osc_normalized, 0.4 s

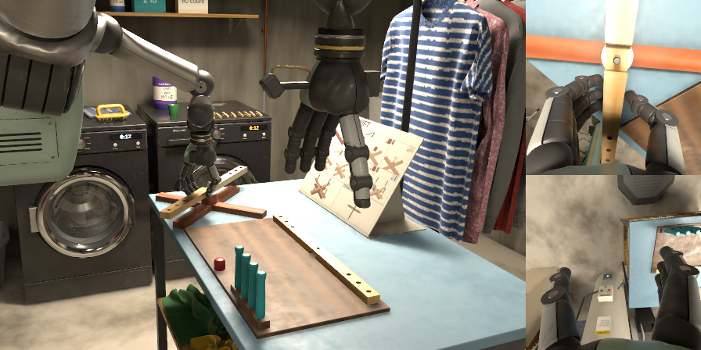R 415 -336 379, 0 0 -100, 0 100 0, 126, tips 0 -75 145, 23 74 147, 0 74 147, -23 74 147. L 487 544 72, 1 6 -100, 71 -70 -4, 32, tips 0 26 145, 23 -24 146, 0 -24 147, -23 -24 146. Base. Camera 82 -922 580, 36 89 -29, 93 -37 2

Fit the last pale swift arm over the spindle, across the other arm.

[0.000, 0.000, 0.000, 0.000, 0.000, 0.000, -1.00, 0.000, 0.000, 0.000, 0.000, 0.000, 0.000, 0.000, 0.000, 0.000, 0.000, 0.000, 0.000, 0.013, -0.022, 0.088, 0.000, 0.000, 0.000, 0.41, 0.000, 0.000, 0.000, 0.000, 0.000, 0.000, 0.000, 0.000, 0.000, 0.000, 0.000, 0.000, 0.000, 0.000, 0.000]
